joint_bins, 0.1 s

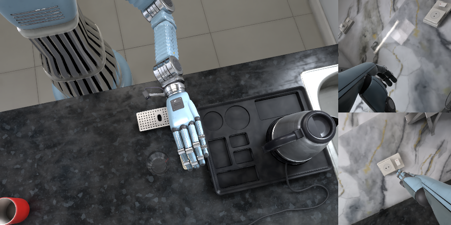R joints 49 42 -14 124 41 -76 104, 576 -44 312, 16 89 -44, 97 -23 -11, 54, tips 57 140 60, 29 204 87, 5 218 92, -20 206 87, -45 175 77. L joints 13 40 6 104 6 -22 21, 640 377 173, 70 21 -68, -71 9 -70, 108, tips 16 -23 126, 25 -155 127, 6 -155 127, -11 -156 122, -28 -156 103. Torso joints 411. Camera 764 287 1055, -27 6 -96, 21 98 1

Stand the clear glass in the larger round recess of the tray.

128 128 128 128 128 128 128 127 128 128 128 128 128 128 128 128 128 128 128 128 128 128 128 130 123 123 126 133 119 131 255 128 128 128 128 128 128 128 128 128 128 128 128 128 128 128 128
